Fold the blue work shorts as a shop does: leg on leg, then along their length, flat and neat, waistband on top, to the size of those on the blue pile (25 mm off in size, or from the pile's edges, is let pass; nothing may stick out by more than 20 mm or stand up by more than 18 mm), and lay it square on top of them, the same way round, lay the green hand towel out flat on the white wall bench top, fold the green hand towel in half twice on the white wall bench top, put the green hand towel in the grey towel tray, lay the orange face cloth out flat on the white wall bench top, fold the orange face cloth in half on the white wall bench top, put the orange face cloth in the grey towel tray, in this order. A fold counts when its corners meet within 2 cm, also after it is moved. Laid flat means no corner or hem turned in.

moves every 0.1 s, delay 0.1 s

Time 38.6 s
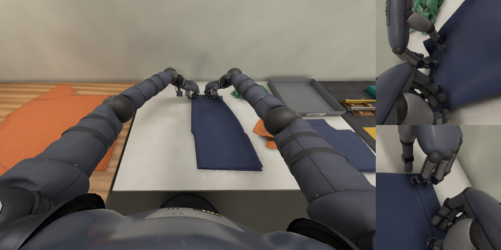C554 R534634400500600500435500576020t515530624i521564625m504564625r488565622l472567609e572576308 L506634400505598518404509474011t515467624i521440625m504440626r487439622l472438609e442576320 E506554

L500505501
L500506501
L500506500
R499501500i500501500 L499506500
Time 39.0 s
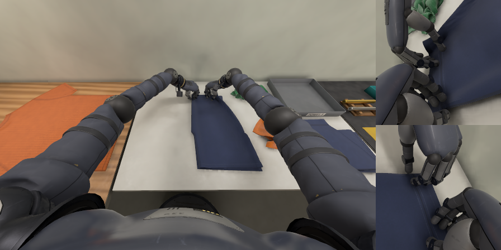C554 R534634400500600500435500576020t515529624i522564626m504564625r488565622l472567609e572576308 L507635401505598518404510475011t515467624i521440625m504440625r487439622l472438609e443576321 E506554

L499507501m499500500
Li500498501
Ri499500500 L499507500
R500501501
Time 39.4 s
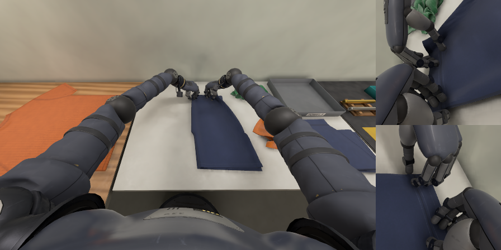C554 R534634400500600500435500576020t515529624i521565626m504564625r488565622l472567609e572576308 L507635401505598518404510474010t515467624i521441625m503441625r487439622l472438609e444576321 E506554

Li500497501m500499500
L499508501
Li500496501m501499500
hold
Lm501499501
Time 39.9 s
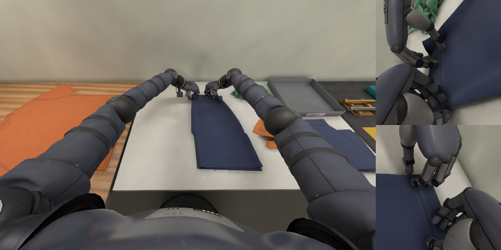C554 R534634400500600500435500576020t515529624i521565626m504564625r488565622l472567609e572576308 L507635401505598518404510475011t515467624i521441625m504440625r487439622l472438609e444576321 E506554

hold
Li500495502
Lm500499501
hold
R500502502 L498509501i501494502
R500503502
R501503501
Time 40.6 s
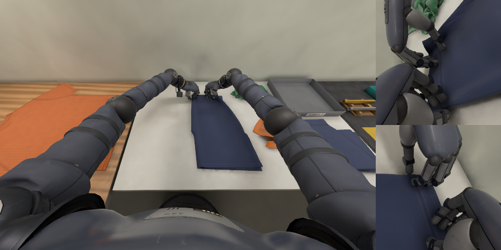C554 R534634400500600500435500576020t515529624i521565626m504564625r488565622l472567609e571576308 L507635401506598518404510475011t515467624i521441625m504440625r487439622l472438609e444576321 E506554

R505503501i501499500 Li500494501
R509503502 Lm499499500
R511502502 Li500493501
R511503502i500499499
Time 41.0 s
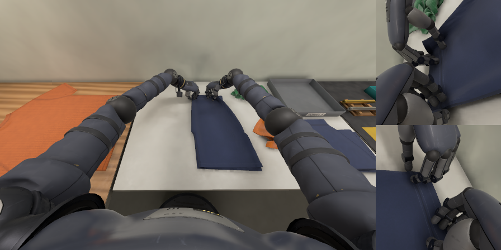C554 R537634400500600500435500576020t515529624i522564626m504564625r488565622l472567609e573577308 L507635401506598518404510475012t515467624i521440625m504439625r487439622l472438609e445576321 E506554

R511503502 L499508501i501494502
R511503502
R511502501 Lm500500501
R510502501 L500509501
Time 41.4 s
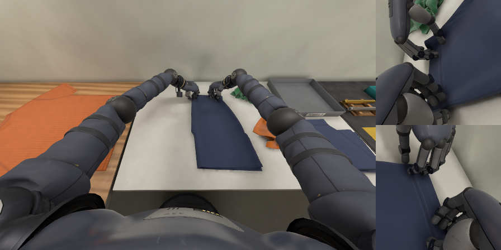C554 R541635400500600500435500576020t515529624i521564625m504564625r488565622l472567609e575577308 L507635401506598518404510475012t515467624i521440625m504439625r487439622l472438609e445576321 E506554

R510503502i499500500
R510503502
R510502502
R511503502 Li500493502
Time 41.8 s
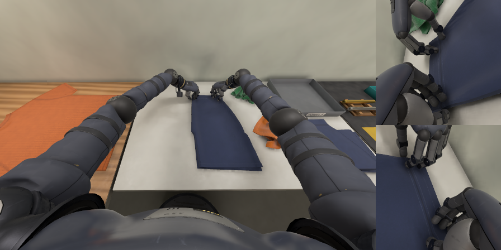C554 R545635400500600500435500576020t515529624i521565625m504564625r488565622l472567609e576577307 L507635401506598518404510475011t515467624i521440625m504440625r487439622l472438609e445576321 E506554

R511503502
R511503502
R511503501i500499500 Lm501500500
R511502501 Li501493503
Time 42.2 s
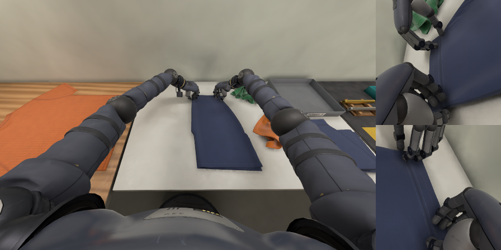C554 R549635401500600500435500576021t515529624i521565625m504565625r488565622l472567609e578576307 L507635401506598519404510475012t515467624i521440625m504439626r487439622l472438609e445576321 E506554

R510503502
R509503502
R505502502i500499500
Rm499500500 L499509500
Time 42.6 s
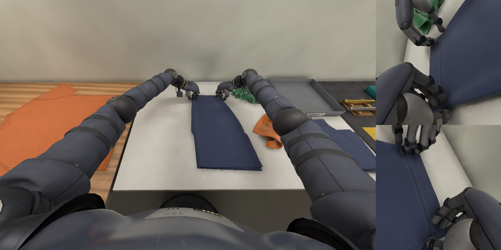C554 R553635400500600500435500576020t515529624i521564625m504564625r488565622l472567609e579576307 L507635401506598519404510475012t515467624i521440626m505439626r487439622l472438609e445576321 E506554

Li500492501m499501500
Ri500499500
R500503502
R500505502
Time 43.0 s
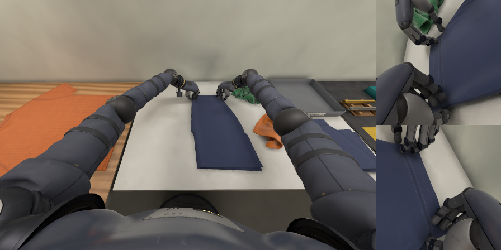C554 R553635401500600500435500576020t515529624i521564625m503564625r488565622l472567609e578576307 L507635401506598518404510475012t515467624i521439626m504439626r487439622l472438609e444576321 E506554

R501506502
R501507501i500499501m501501501 Lm500502499
R501507501i500500501 L500509501
R501508501 Li501494501
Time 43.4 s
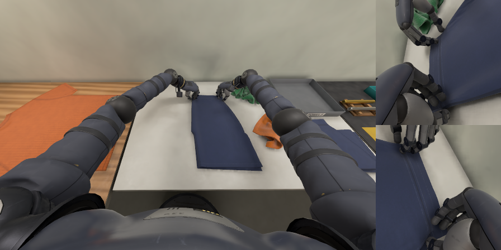C554 R553635401500600501435499576019t515529624i521563626m504564625r488565622l472567609e578576307 L507635401506598519404510475012t515467624i521439626m504439625r487439622l472438609e445576321 E506554

R501509501
Ri500502500
hold
R501510500 L500509501
Rm500502500 Li501495502
Ri500503501
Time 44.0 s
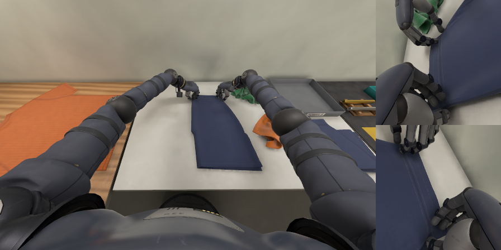C554 R552635401500600501435499576019t515529624i521562625m504564625r488565622l472567609e578576307 L507635401506598519404510474012t515467624i521439625m504440625r487439622l472438609e445577321 E506554

Ri500504501 Lm501502500
Rm500502501
Rm500502501
R501503500t500498500i500507501m500505501r500503500l501502500 L499503500t500504500i501491501m500497499r500496500l501496501
R501484498i500508501m500506501 L497484498i501490501m500496499
R501468497499501500500t500496500i500510501m500508501r500505500l500504500 L496469497499498501500t500505500i500489501m500494499r500495500l500495500
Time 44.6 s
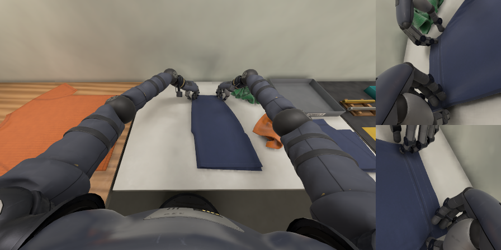C554 R553633400500600500435500576025t515528624i521568626m504568626r488567622l473568609e580576305 L506633400505598518404509474019t515469624i522433626m504438625r487436622l473435609e441575320 E506554

R500469495499505501500i500505500m500503500 L495469496498492499500t500504500i500495500m500495500r500496500l500496500
R501479492499509501500t500495500m500502499r500504500l500505500 L492479494497487498500t500506500i499499499m500494501r500495500l500494500
R504486491499511501500i500499499 L487485493496484497500i499502499
R506486490499512502500t500495500i500501499m500503499r500504500l500505500 L482486492496483497500t500506500i499500499m500495500r500495500l500495500e465486497
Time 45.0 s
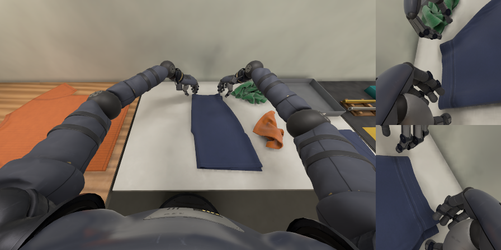C554 R554623397499600499444500583034t515523624i521572626m504571625r488571622l473573609e590574303 L502623398504599515410510458029t515475624i521429626m504431625r487431622l473429609e429571320 E506554

R508485486499512502500m500503500 L477485489496483497500e462486494
R509482481499511502500t500495500i500504500m500504500r500505500l500505500 L472482485496484498500t500505500i500496500m500495500r500495500l500495500e461487491
R510480478499511502500 L467480483495484498500r500496500e460487488
R511480476499511502500t500495500i500505500m500504500r500505500l500504500 L463479483495483497500t500505500i500495500m500495500r500495500l500495500e460485486
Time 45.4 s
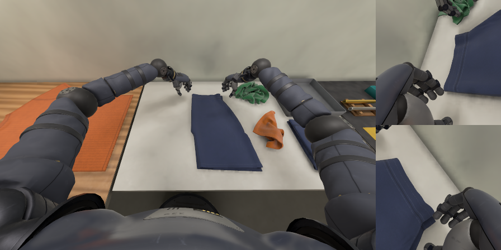C554 R557615390496600499459499591042t514519624i521575625m504575625r488576622l472578609e601574296 L490615392504599510423510437038t515480624i521426626m504426625r487426622l473424610e412565317 E506554

R513480475499511502500 L460479482496484497500e459486482
R513479474499511502500t501495500i500504500m500504500r500504500l500504500 L459479480496485498500t500505500i500495500m500496500r500496500l500496500
R513478473499510502500m500503500e525490480 L458479479495485498500m500497500r500497500l500497500
R514478473499509502500t500496500i500504500m500504500r500504500l500504500 L458478480496486498500t500505500i500495500m500496500r500495500l500495500
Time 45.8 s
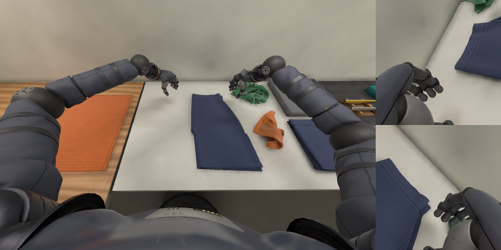C554 R563606378493600499474499597051t515514624i521580625m504580625r488580622l472583610e613571287 L473606383506600506440508420048t515485624i521421626m504422625r487421622l472419610e395559308 E506554

R514479473499509501500t500497500 L458479480496487498500i500497500
R513479474499509501500t500496500i500504500m500504500r500504500l500503500 L458479480496487498500t500504500i500496500m500496500r500496500l500496500
R513479474499508502500 L458479480496487498500
R514479473499508502500t500497500i500503500m500504500r500503500l500503500 L458480480496488499500t501504500i500496500m500496500r500496500l500497500
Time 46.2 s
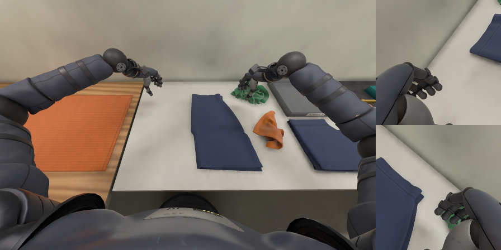C554 R569597367490600499487499599059t515510624i521584625m504584625r488584622l472586609e621567278 L454597374509600502458506410057t514489624i521417626m504417625r487417622l472414610e382555296 E506554

R514479473499508501500t500498500 L458479480497489499500
R514479474499508501500t500497500i500503500m500503500r500503500l500503499 L458479480497489499500t500504500i500496500m500496500r500496500l501498500
R513479474499508501500 L457479480497488498500t500503500l500498499
R513479473499508501500t500496500i500504500m500503500r500504500l500503499 L457480480497488498500t500504500i500497500m500496500r500497500l500497499
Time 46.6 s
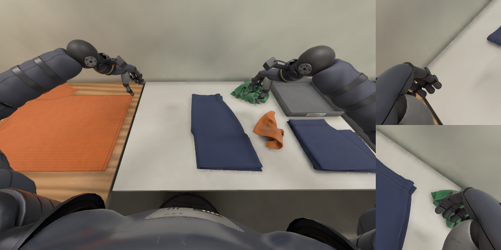C554 R575588355489599500500500600065t515507624i521587625m504587625r488587622l472589609e628563270 L436588366511599500474503403065t515493624i521413626m504413625r487413622l473411609e372552282 E506554

R513479473499508501500l501500500 L458479480497489498500i500498500
R512482476499506501500 L463481482497491499500r500498500
R507490487499503501500l501500500 L479489490498495500500
Rl500501500
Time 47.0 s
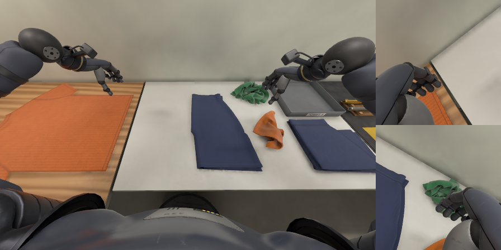C554 R579580346487599501509501600070t515504624i521589625m504589625r488590622l473590609e632560263 L422581359513599498487500401069t515496624i521411626m504411625r487410622l473411609e367550271 E506554

R501501502 L500501502499500500500
Rl500501500
hold
hold
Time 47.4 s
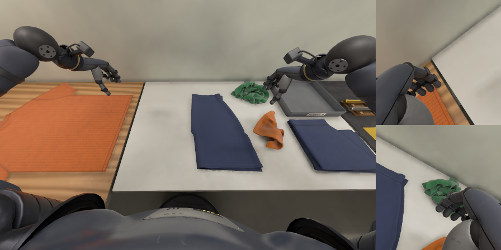C554 R579581346487599500509501600070t515504624i521589625m504589625r488590622l473591608e632560262 L422581358513599497487499401069t515496624i521411626m504411625r487410622l473411609e367550271 E506554

hold
B500500502
B500500508
B500500515
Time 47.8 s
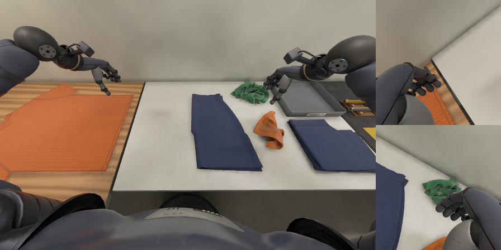C554 R579581346487599500509501600070t515504624i521589625m504589625r488590622l473591608e632560262 L422581358513599497487499401069t515496624i521411626m504411625r487410622l473411609e367550271 E506554

B500500523
R498500500 B500500529
B500500536
L499500499 B500500542
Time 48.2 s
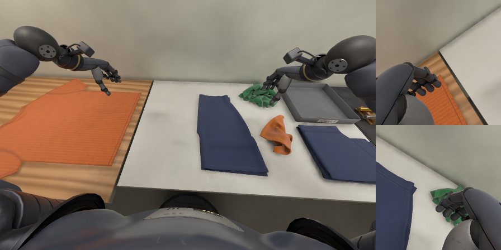C554 R579581346487599500509501600070t515504624i521589625m504589625r488590622l473591608e632560263 L422581358513599497487499401069t515496624i521411626m504411625r487410622l473411609e367550271 E506554

L499500499 B500500548
B500500554
R499499500 L499500500500499500500 B500500559
B500500564
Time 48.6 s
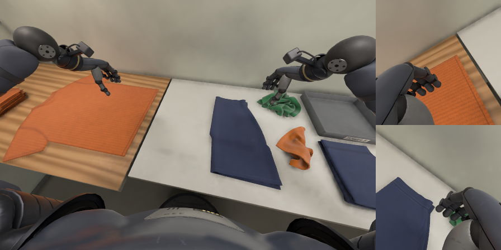C554 R579581346487599500509501600070t515504624i521589625m504589625r488590622l473591608e632560263 L421581358513599498488499401069t515496624i521411626m504411625r487410622l473411609e367550270 E506554

L500500499 B500500568
L500500499 B500500572
B500500576
R499500500 B500500579
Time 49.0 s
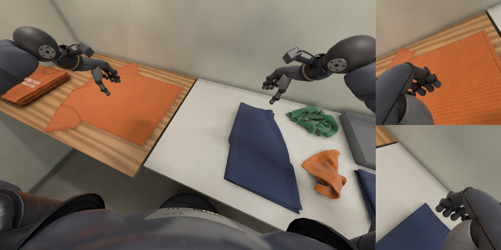C554 R579581346487599500509501600070t515504624i521589625m504589625r488590622l473591608e632560263 L421581358513599498488499401069t515496624i521411626m504411625r487410622l473411609e367550270 E506554

B500500581
B500500583
B500500585
L499500499 B500500586
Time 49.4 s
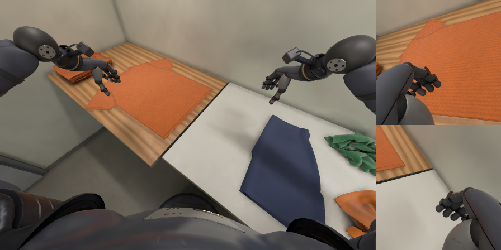C554 R579581347487599500509501600070t515504624i521589625m504589625r488590622l473591608e632560263 L421581358513599498488499401069t515496624i521411626m504411625r487410622l473411609e367550270 E506554

B500500585
B500500585
B500500584
B500500582
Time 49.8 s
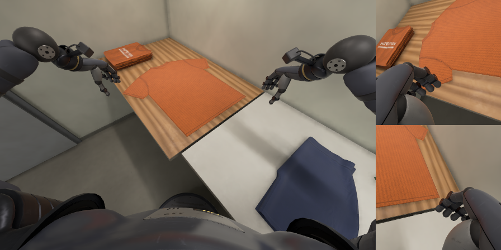C554 R579581347487599500509501600070t515504624i521589625m504589625r488590622l473591608e632560263 L421581358513599498488499401069t515496624i521411626m504411625r487410622l473411609e367550270 E506554

B500500579
L501499500 B500500577
B500500574
B500500570
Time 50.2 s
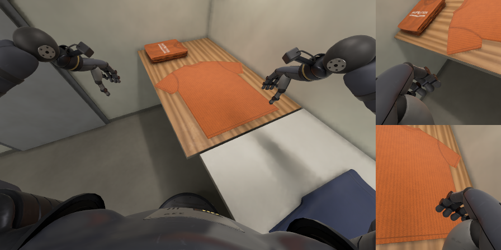C554 R579581347487599500509501600070t515504624i521589625m504589625r488590622l473591608e632560263 L421581358513599498488499401069t515496624i521411626m504411625r487410622l473411609e367550270 E506554

B500500565
R501500499 B500500560
B500500554
L501500500 B500500549
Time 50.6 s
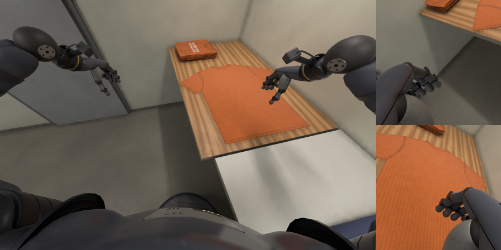C554 R579581346487599500509501600070t515504624i521589625m504589625r488590622l473591608e632560263 L421581358513599498488499401069t515496624i521411626m504411625r487410622l473411609e367550270 E506554

B500500543
L501500500 B500500537
B500500530
R501500499 B500500523
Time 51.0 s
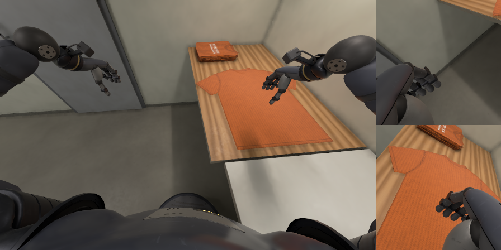C554 R579581346487599500509501600070t515504624i521589625m504589625r488590622l473591608e632560263 L421581358513599498488499401069t515496624i521411626m504411625r487410622l473411609e367550270 E506554

B500500516
R502500499 L502500500 B500500509
L502500501500501500500 B498500503
B491500500
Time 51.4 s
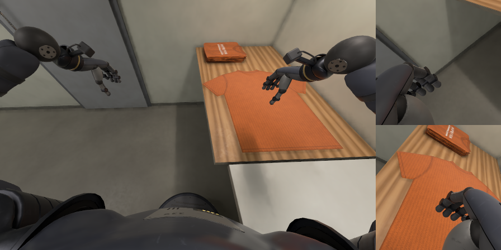C554 R579581346487599500509501600070t515504624i521589625m504589625r488590622l473591608e632560262 L422581358513599497487499401069t515496624i521411626m504411625r487410622l473411609e367550271 E506554

L500499499 B481500499
B469500500
B458500500
B449500500
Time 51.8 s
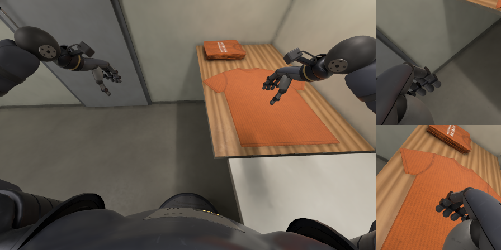C554 R579581346487599500509502600070t515504624i521589625m504589625r488590622l473591608e632560262 L422581358513599497487499401069t515496624i521411626m504411625r487410622l473410609e367550270 E506554

B442500500
B437500500
B434500500
B434500500
